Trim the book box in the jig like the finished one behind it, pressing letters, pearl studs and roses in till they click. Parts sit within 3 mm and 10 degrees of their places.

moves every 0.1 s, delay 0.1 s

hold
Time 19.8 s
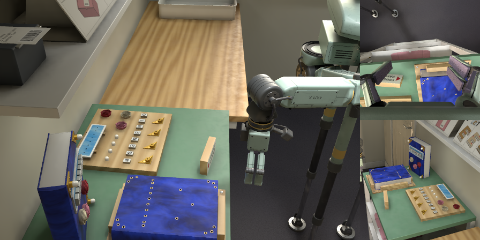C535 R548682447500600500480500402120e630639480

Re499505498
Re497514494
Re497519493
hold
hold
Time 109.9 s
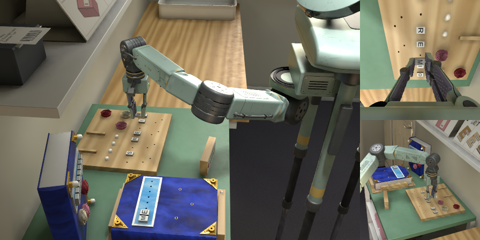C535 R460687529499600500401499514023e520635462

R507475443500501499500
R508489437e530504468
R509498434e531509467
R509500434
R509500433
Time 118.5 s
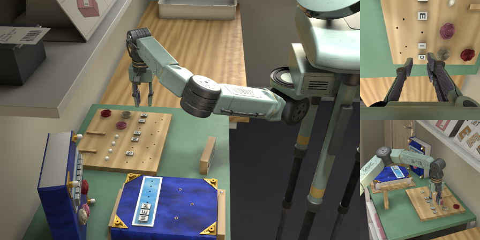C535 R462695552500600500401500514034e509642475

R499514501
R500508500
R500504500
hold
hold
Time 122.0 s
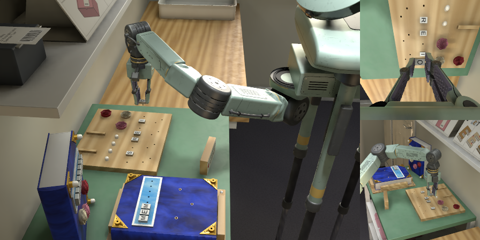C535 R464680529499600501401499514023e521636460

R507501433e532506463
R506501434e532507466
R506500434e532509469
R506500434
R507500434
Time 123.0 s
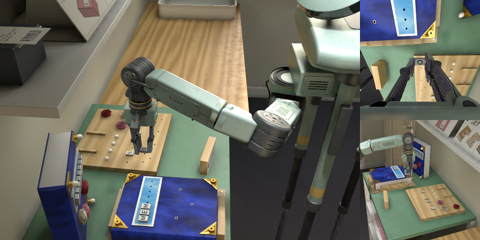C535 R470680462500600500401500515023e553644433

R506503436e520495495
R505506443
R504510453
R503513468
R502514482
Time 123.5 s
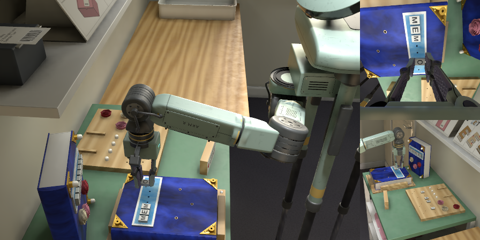C535 R473683433500600500401500516023e560645431

R500510492
R499506498
R500504500
hold
hold
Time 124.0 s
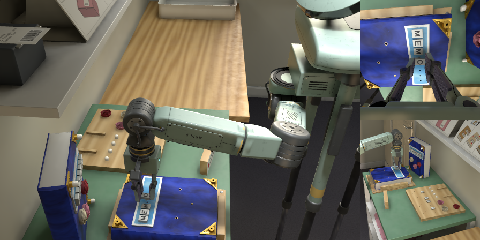C535 R473687429500600500401500516023e561647430

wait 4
R500501500
R501504500
R502506500
R501506500
R500505500
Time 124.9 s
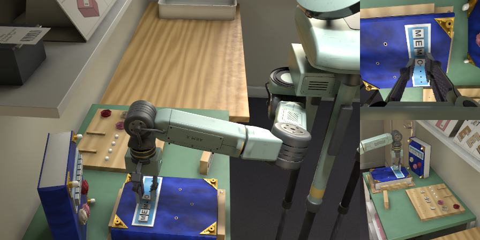C535 R473689430500600500401500516023e562648429

R500505500
R500505500500498500500
R500505500500496500500
R500504500500496500500
hold
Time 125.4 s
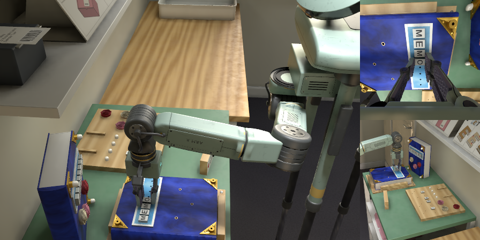C535 R473692430500600500401500512023e562649429

R500502500501499500500
hold
R500500500500500500500
R500500500500501500500
hold
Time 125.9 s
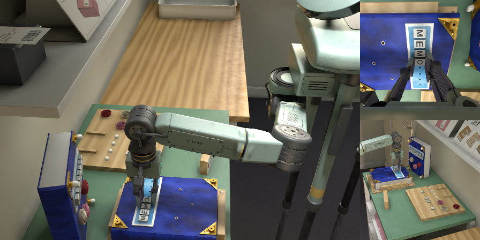C535 R473692429500600500401500512023e562649429

hold
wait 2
R500501500
R500505501
R500510501
R500513500
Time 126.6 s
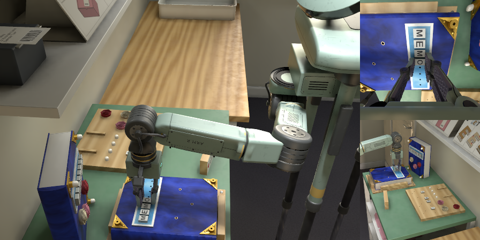C535 R473692430499600500401499512023e562649429

R500515500
R500515501
R500513501
R500506501
R500499501
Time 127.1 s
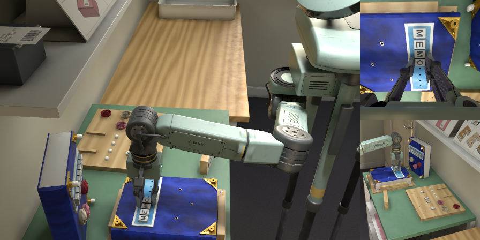C535 R473693429499600500401499512023e562650429

R500498501
R500498501500501499500
hold
hold
R500500500500500500500
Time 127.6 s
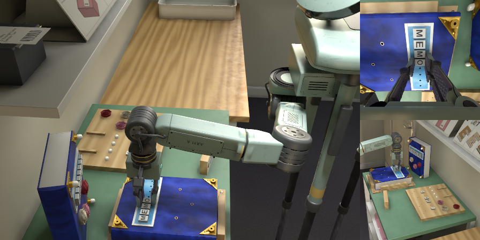C535 R473693429499600500401499512023e562649429

hold
hold
hold
R500500500500500500510
R500500500500500500508
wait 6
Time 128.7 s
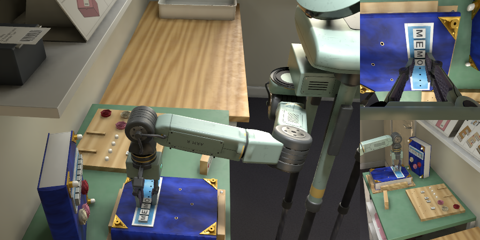C535 R473693430499600500401499512031e562649429

hold
hold
R500488501
R499478506500500499503
R495477524
R491484543
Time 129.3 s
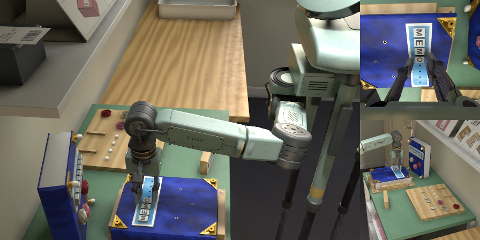C535 R473687431500600500401500512033e560646430

R488491557500501500500
R487496562
R487499565
R487500564
R487500563
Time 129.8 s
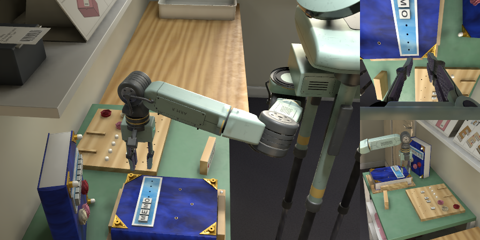C535 R467683463500600499401500513034e549641436

R487501563
R487500565e467497521
R487501563
R487508561501501501500
R488516559
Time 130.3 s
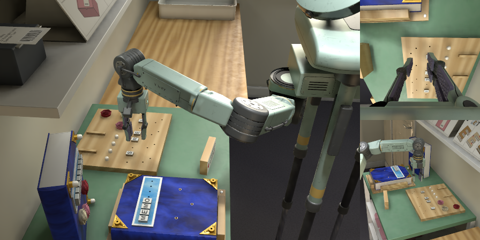C535 R459685499500600500401500514034e532638448

R491526547
R494532531
R496530516
R498522506
R500514501
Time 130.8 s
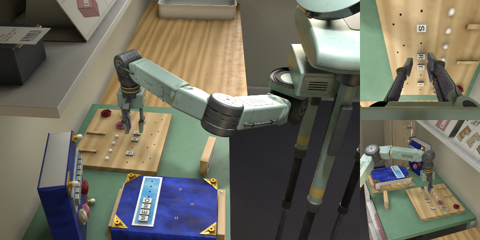C535 R457697515500600500401500514034e523643454

R500508500
R500503500
R500501500
hold
hold
hold
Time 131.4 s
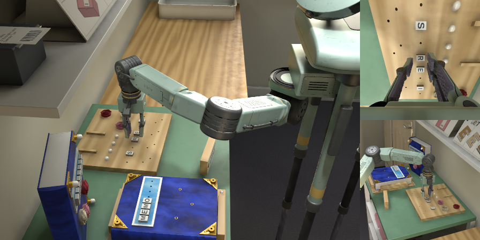C535 R457701515500600500401500514034e523644454

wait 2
R499507499
R498513499500501499500
R499514499
R499511500
R500506500
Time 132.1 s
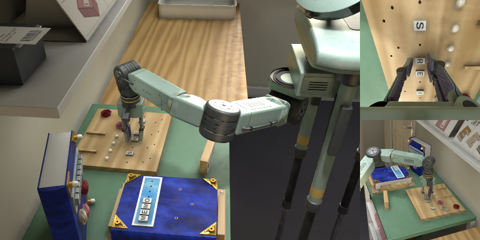C535 R456706515501600500401501515034e522646453

R500503500
hold
hold
R500500500500500500466
hold
hold
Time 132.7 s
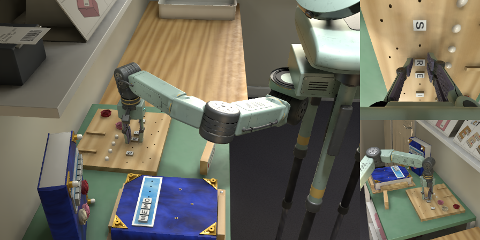C535 R456706515501600500401501515032e522647453

hold
hold
hold
hold
hold
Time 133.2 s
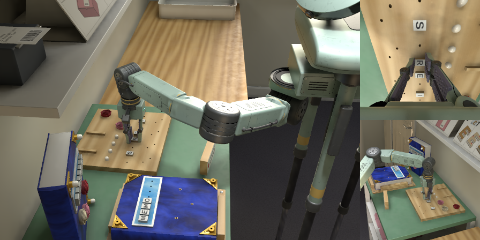C535 R456707515501600500401501515023e522647453

hold
hold
R501489500
R501476500
R501461497e504485503
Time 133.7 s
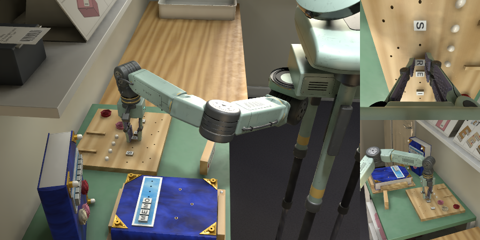C535 R456702515500600500401500515023e523645454

R501452490e508482501
R505452473e517482493
R510461457e525487484
R513476444
R513490439
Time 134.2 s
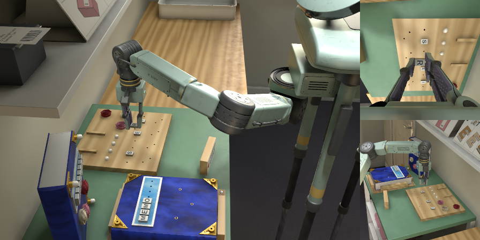C535 R460681498500600501401500515023e533637448

R514497435499501500500
R514499435
R515500434
R515501434
R514501436
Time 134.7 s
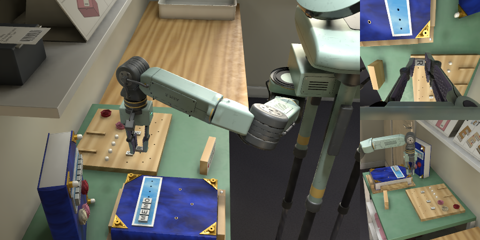C535 R467680464500600500401500516023e551640436

R514503435e523510487
R512507444
R510511455
R507513469499501500500
R504514482
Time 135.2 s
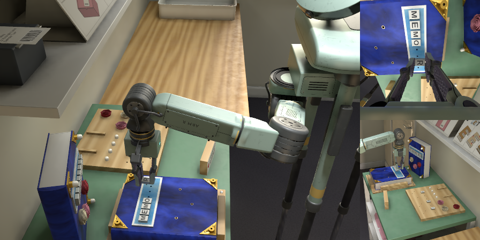C535 R473684436500600500401500516023e561645431

R501511492
R500507498
R500503500
R500502500
hold
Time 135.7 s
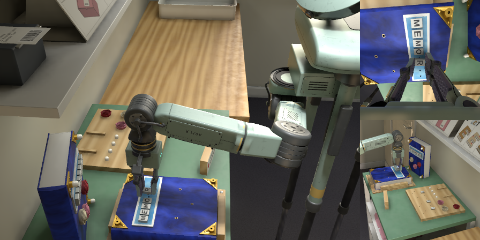C535 R474688434500600500401500517023e561647430

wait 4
R500501500
R501503501
R502505501
R501505500
R500505500
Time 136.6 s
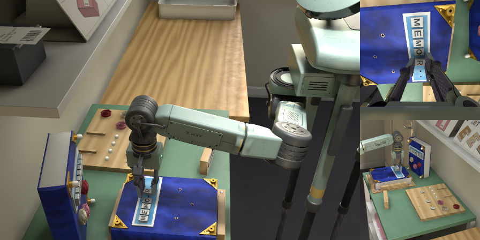C535 R474689435500600500401500517023e562648429

R500506500
R500506500500498499500
R500505500501496499500
R500504501501495500500
R500502501
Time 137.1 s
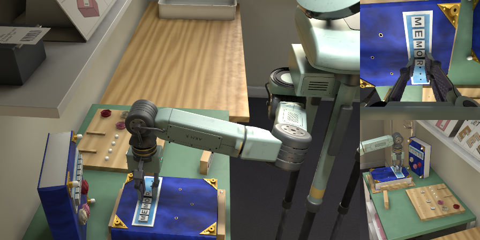C535 R474692434500600500401500512023e562649429

R500500500500501500500
hold
hold
R500500501
hold
hold
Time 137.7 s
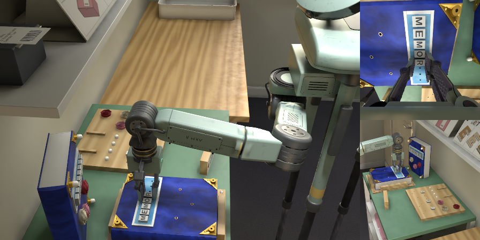C535 R474692434500600500401500513023e562649429

R500505501
R500509501
R500513501
R500515501
hold
R500512501
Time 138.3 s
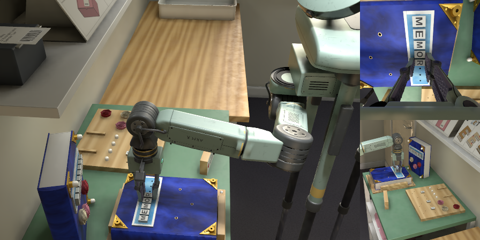C535 R474693434499600500401499513023e562649429

R500506501
R500499501
R500498501
hold
hold
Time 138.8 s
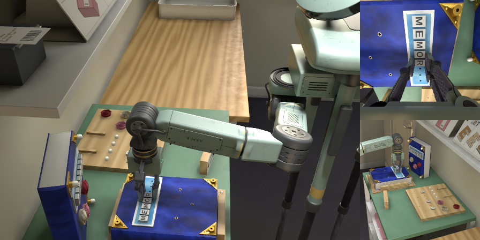C535 R474693434500600500401500513023e562649429

R500499500500500500500
hold
hold
hold
R500500500
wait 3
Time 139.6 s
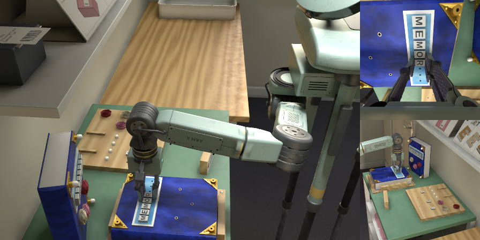C535 R474693434500600500401500513023e562649429

R500500500500500500510
R500500500500500500508
hold
hold
hold
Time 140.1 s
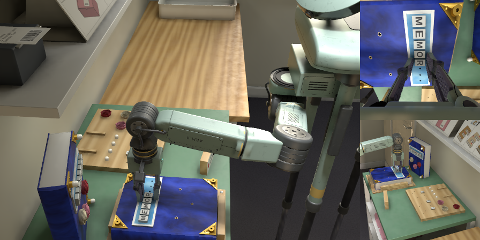C535 R474693434500600500401500513031e562649429

hold
R500489501
R499478506500500499503
R497477524
R495483543
R493490556
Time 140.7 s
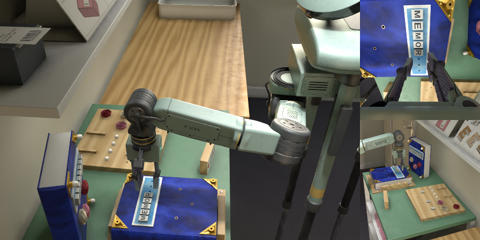C535 R473684444501600500401501513034e559644431

R492495561
R492499562
R492500562
R492501561501501501500
R492500562
